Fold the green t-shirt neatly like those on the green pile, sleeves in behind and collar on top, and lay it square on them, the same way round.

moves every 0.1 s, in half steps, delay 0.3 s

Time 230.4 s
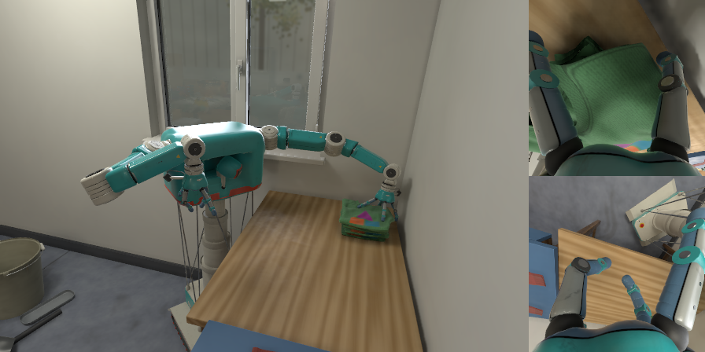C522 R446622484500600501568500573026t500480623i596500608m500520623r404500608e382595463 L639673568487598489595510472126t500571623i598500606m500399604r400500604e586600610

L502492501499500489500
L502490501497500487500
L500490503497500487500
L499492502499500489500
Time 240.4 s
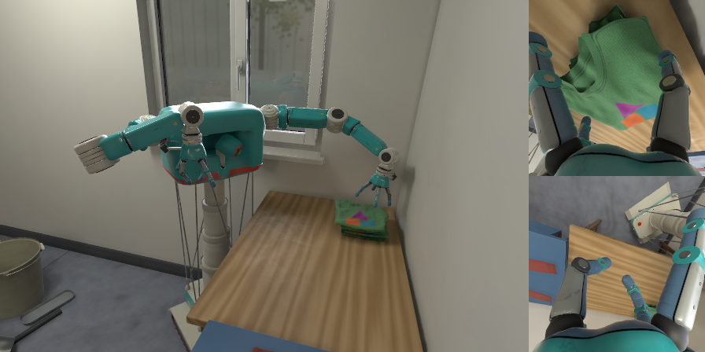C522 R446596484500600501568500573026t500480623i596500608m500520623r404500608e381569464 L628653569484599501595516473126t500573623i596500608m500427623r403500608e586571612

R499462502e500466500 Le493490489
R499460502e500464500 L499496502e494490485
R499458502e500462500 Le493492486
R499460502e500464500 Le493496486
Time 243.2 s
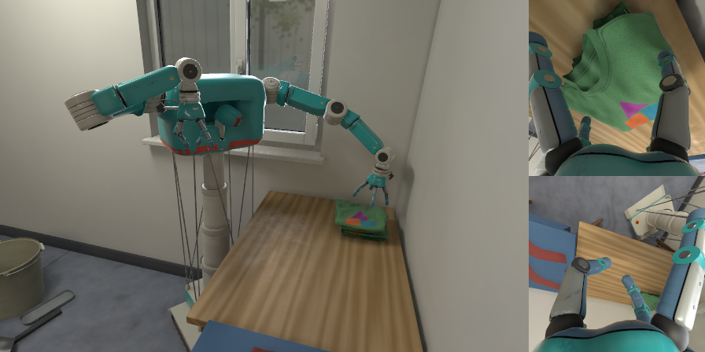C522 R446566484500600500568500573026t500480623i596500608m500520623r404500608e381539465 L625653571487599502595513473126t500573623i596500608m500427623r403500608e582560603

L457508521500500490500
L458510522500502490500
L462512523500502490500
L468512523498500490500
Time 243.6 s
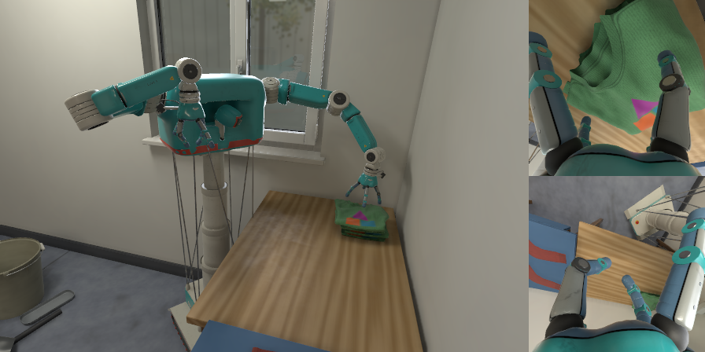C522 R446566484500600501568500573026t500480623i596500608m500520623r404500608e381539465 L617655574493600504596508473126t500573623i596500608m500427623r403500608e585551609

L472512521496500492500e502490517
L475512518498500493500e502502520
L480510515498500493500e501504514
L483508512498500493500e501502508
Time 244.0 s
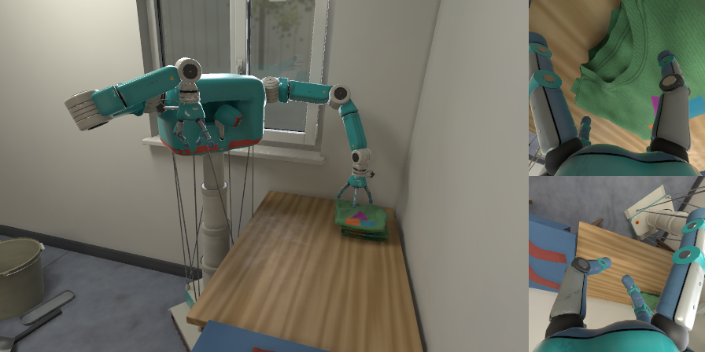C522 R446566484500600501568500573026t500480623i596500608m500520623r404500608e381539465 L609658579501600504596501472126t500573623i596500608m500427623r403500608e585545611

L487506510497500495500e501502508
L489504507498500496500e501506508
L493502505e499500507
Le500504500
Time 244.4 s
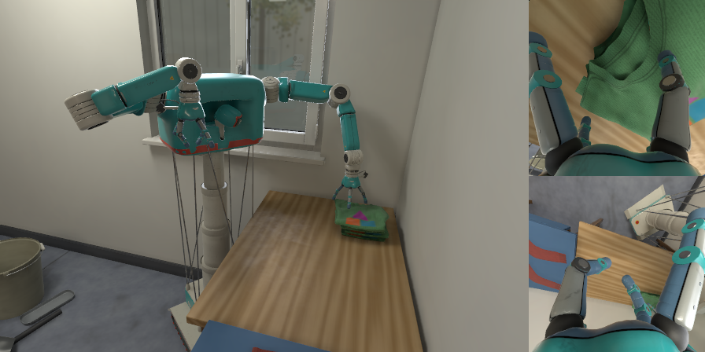C522 R446566484500600500568500573026t500480623i596500608m500520623r404500608e381539465 L605661582506600502596495472126t500573623i596500608m500427623r403500608e586545615

hold
hold
L499500502
L500502503499500502500
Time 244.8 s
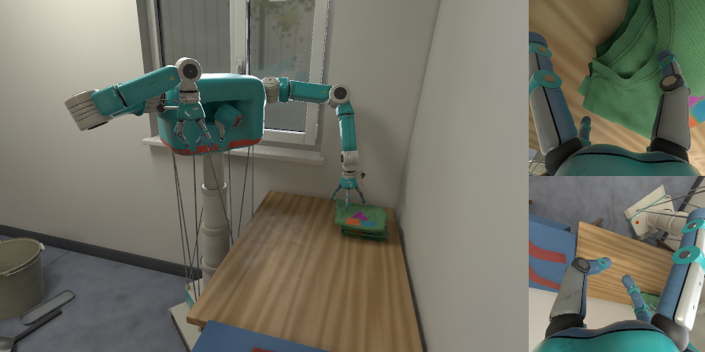C522 R446566484500600500568500573026t500480623i596500608m500520623r404500608e381539465 L603662583508600502596493473126t500573623i596500608m500427623r403500608e586545616

L502508501
L500512500499500502500
L498514499497500503500
L498516499497500503500
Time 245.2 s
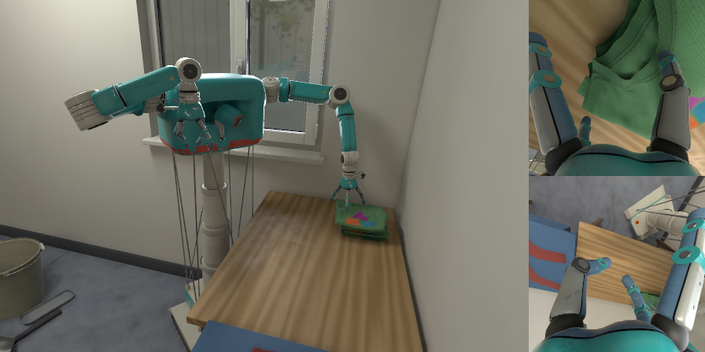C522 R446566484500600500568500573026t500480623i596500608m500520623r404500608e381539465 L603663583507600501596493473126t500573623i596500608m500427623r403500608e586546616

L498514499497500503500
L499512502
L499508502499500502500
L499504502
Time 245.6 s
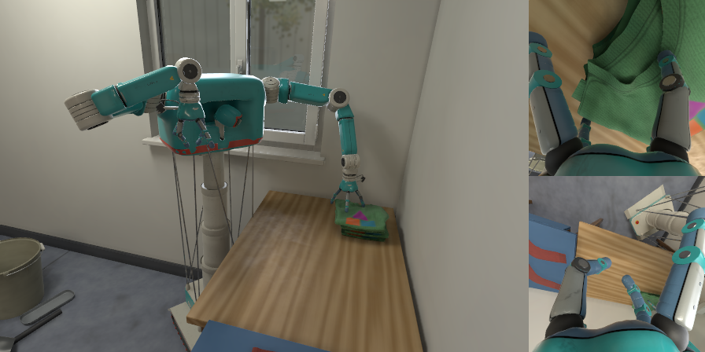C522 R446566484500600500568500573026t500480623i596500608m500520623r404500608e381539465 L603667582505600500596495473126t500573623i596500608m500427623r403500608e585550616

L499502502
Lt500499500
hold
hold
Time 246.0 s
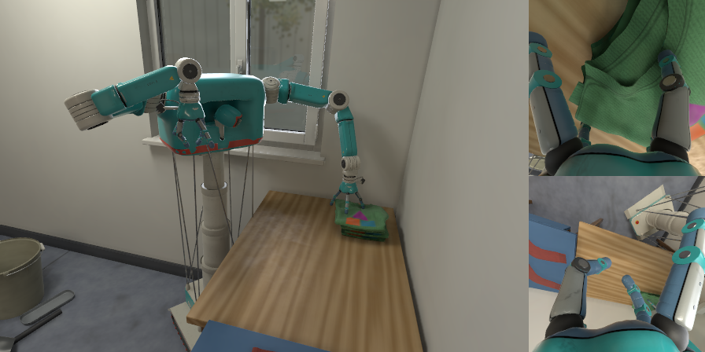C522 R446566484500600500568500573026t500480623i596500608m500520623r404500608e381539465 L603668582504600499596496473126t500573623i596500608m500427623r403500608e585552616

L502498501t500494500m500505500
L506498499t500486500m500512500
L506498499m500512500
L506500499t500488501m500511500
L506498499t500492501m500511500
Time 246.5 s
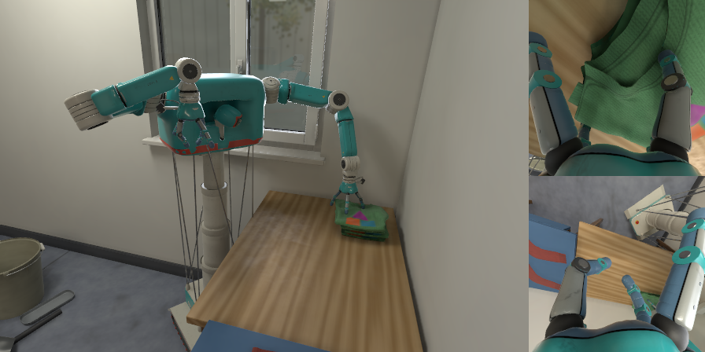C522 R446566484500600500568500573026t500480623i596500608m500520623r404500608e381539465 L604668582504600499596495473126t500573623i596500608m500428623r403500608e585552616

L504498498m500512500
L506498499t500494500m500511500
L506500499t500493500m500512500
L507500501t500492500m500502500
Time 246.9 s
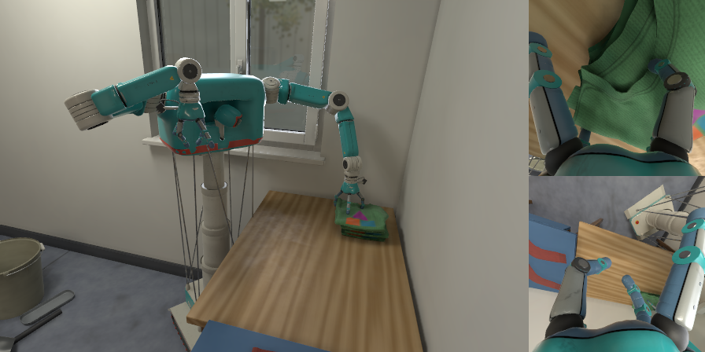C522 R446566484500600500568500573026t500480623i596500608m500520623r404500608e381539465 L605668582504600499596496473103t500560623i596500608m500443623r403500608e585553616

L508500499t500491500m500500501
L510500498t500491500
L508500499t500492500m500501500
L506500499t500493500m500501500
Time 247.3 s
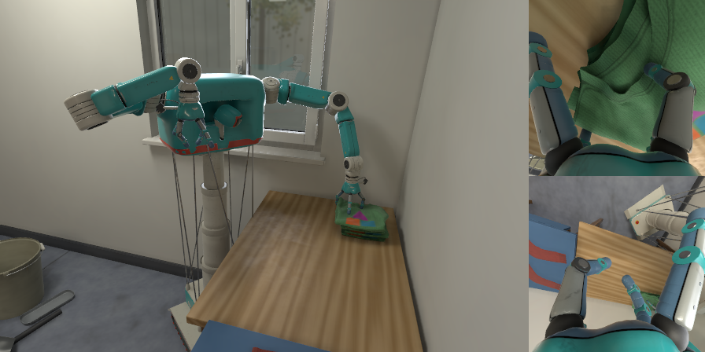C522 R446566484500600500568500573026t500480623i596500608m500520623r404500608e381539465 L606668581504600499596496473092t500553623i596500608m500447623r403500608e585553616

L507500498t500494500m500501500
L508498499t500494500m500501500
L508498499
L508500499t500489500m500502501
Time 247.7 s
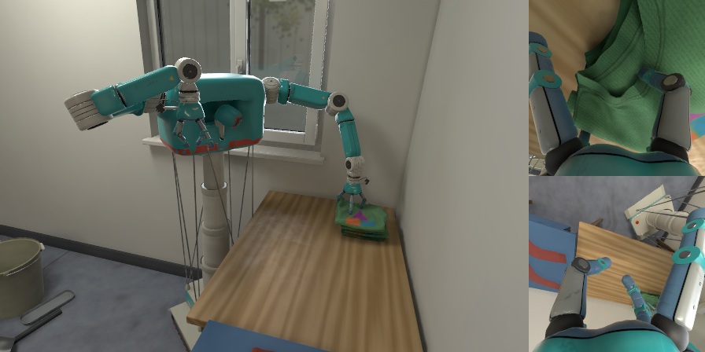C522 R446566484500600500568500573026t500480623i596500608m500520623r404500608e381539465 L608668581504600499596496473090t500546623i596500608m500442623r403500608e585554616

L506500499t500489500
L506500499t500488500
L506500499t500487499
L504500501t500487499m500501500
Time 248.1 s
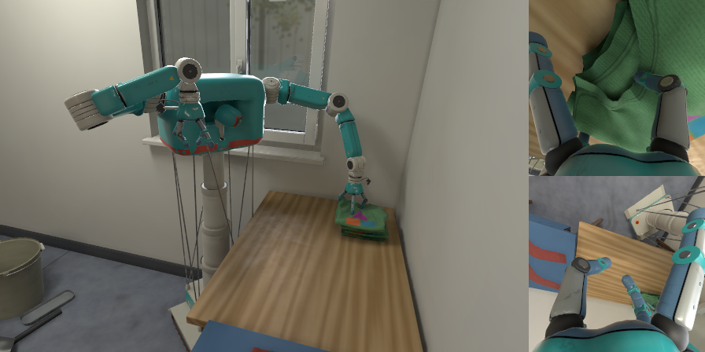C522 R446566484500600500568500573026t500480623i596500608m500520623r404500608e381539465 L610668580504600499596496473085t500539623i596500608m500440623r403500608e585555615

L504500501t500487499
L504500501t500492497i498500502m500516501r502500502
L504502501t500485492i495500504m500532498r504500504
L503502500t500479487m500544492r505500504
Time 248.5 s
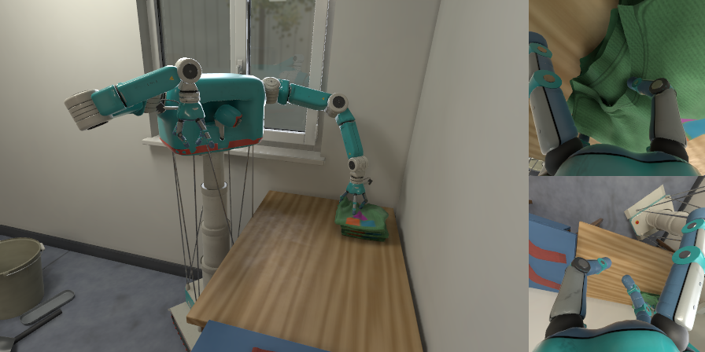C522 R446566484500600500568500573026t500480623i596500608m500520623r404500608e381539465 L612668580504600499596496473071t500525623i596500608m500440623r403500608e585556615

L506500499t500481489i495500504m500538490r506500505
L506498499t500483493i495500504m500527489r505500504
L506496499t500487498i495500504m500515494r505500504
Lt500488498i494500504m500512495r505500504
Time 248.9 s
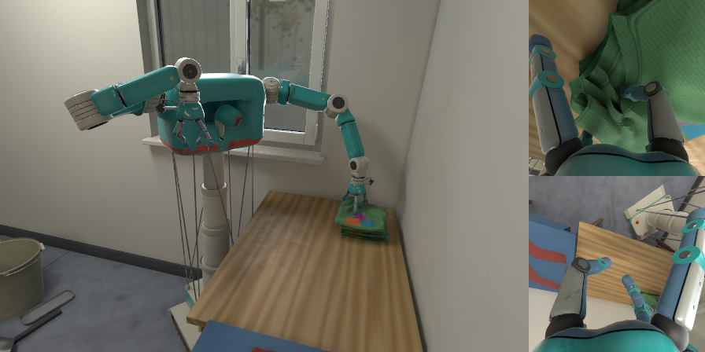C522 R446566484500600500568500573026t500480623i596500608m500520623r404500608e381539465 L612668580504600499596496473031t500510617i592500612m500466622r406500611e584557615

L502498501t500487496i494500504m500516493r506500504
Lt500486494i494500504m500518491r504500503
Lt500488495i494500503m500516492
Lt500491497i496500502m500512495r503500502
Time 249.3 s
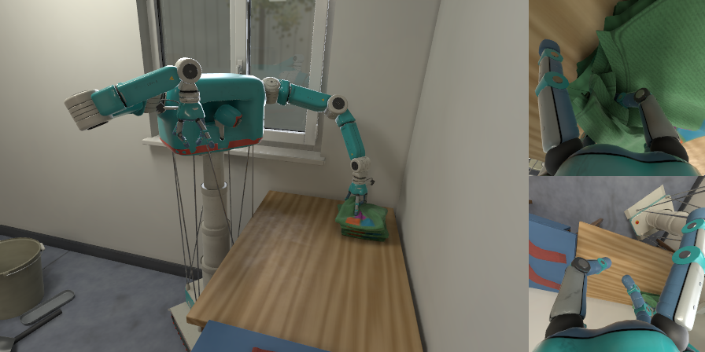C522 R446566484500600500568500573026t500480623i596500608m500520623r404500608e381539465 L614668579504600499596496473005t500498615i587500616m500479619r411500615e584557615

Lt500495499m500509497r502500501
Lt500498500i497500502m500505498
Lt500499501i497500501m500504499
Lt500500502i499500500m500502500r501500501
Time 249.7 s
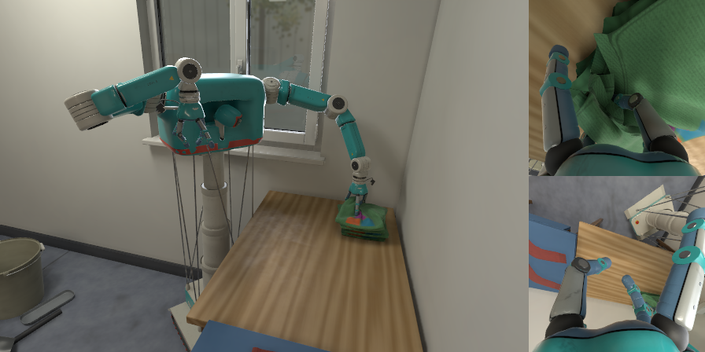C522 R446566484500600500568500573026t500480623i596500608m500520623r404500608e381539465 L614668579504600499596496473005t500494618i580500620m500476621r414500617e584557615

Lt500502502i502500499m500501500r501500500
L496498505t500522509i508500496m500489504r498500498
L492498506t500555509i513500492m500469504r493500495
L491498505t500571503i514500490m500461501r491500493
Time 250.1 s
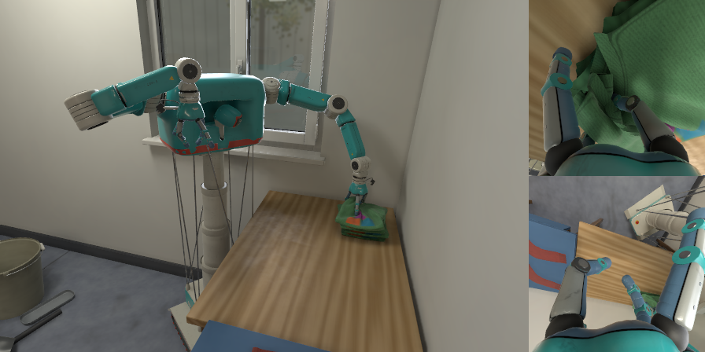C522 R446566484500600501568500573026t500480623i596500608m500520623r404500608e381539465 L614668579504600499596496473008t500495620i577500621m500473622r415500617e584557615

L492500504t500567498i512500491m500464497
L496504502t500555489m500477495
L496500502t500536483m500489497r496500497
L490492502t500523485m500496499
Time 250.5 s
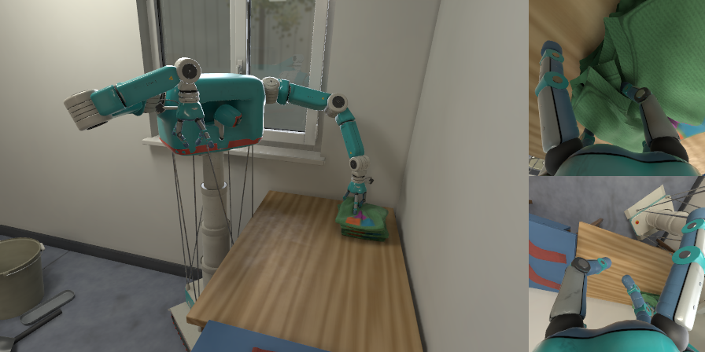C522 R445566484500600500568499573026t500480623i596500608m500520623r404500608e381539465 L612667580504600499596496473064t500527630i588500615m500449627r412500616e585555615

L488490505t500513490r496500497
L491492505t500492504r497500497
L492492504t500484510r497500497
L492492501t500484510r497500497
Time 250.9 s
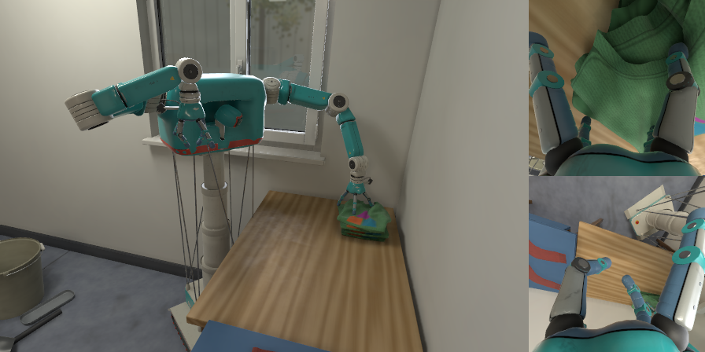C522 R446566484500600501568500573026t500480623i596500608m500520623r404500608e381539465 L611667580504600499596496473126t500587615i596500609m500427623r409500613e585554616

L490492502
L491490505r497500497
L493486505
L493482502
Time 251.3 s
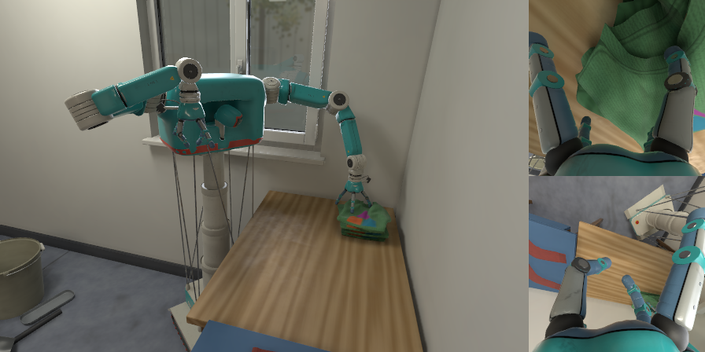C522 R446566484500600501568500573026t500480623i596500608m500520623r404500608e381539465 L609666580504600499596496473126t500575622i596500609m500427623r408500612e585552616

L494478501
L496474502
L500470503
L503468500
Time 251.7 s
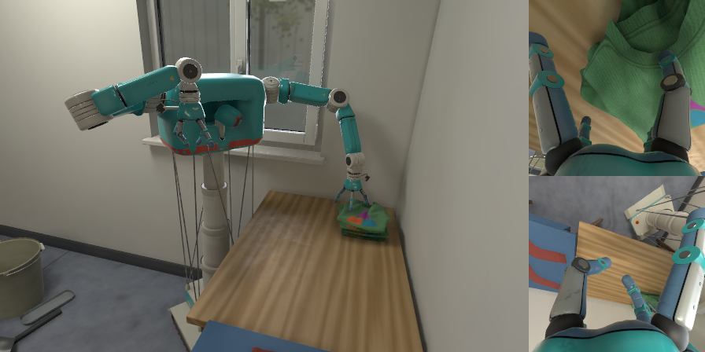C522 R446566484500600500568500573026t500480623i596500608m500520623r404500608e381539465 L607663581504600499596496473126t500573623i596500609m500427623r409500613e586550617

L507468498
L517470496
L525474495
L533480491
